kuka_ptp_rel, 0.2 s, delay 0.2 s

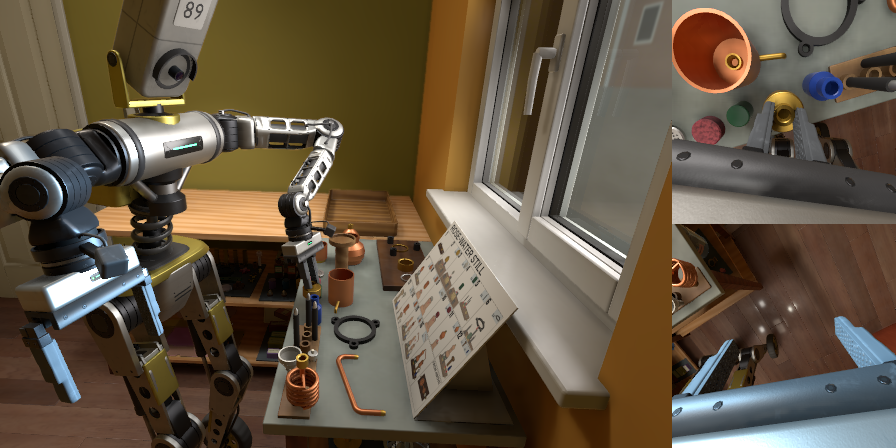R joints 133 101 -122 128 -95 93 -152, 324 -400 263, 20 0 -98, 0 -100 0, 110. L joints 89 41 -125 127 49 -61 89, 347 140 83, 26 -6 -97, -20 -98 0, 23. Torso joints 465. Base. Camera 695 -657 579, -31 88 -36, 94 34 2

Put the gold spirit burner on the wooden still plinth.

R: PTP_REL {A1 -0.03, A2 0.04, A3 -0.18, A4 0.10, A5 -0.16, A6 -0.14, A7 0.07}
L: PTP_REL {A1 5.44, A2 5.08, A3 2.33, A4 -0.81, A5 8.03, A6 -1.27, A7 -6.78}
L: GRIP(12.7)
SET_torso({t1 1.2})
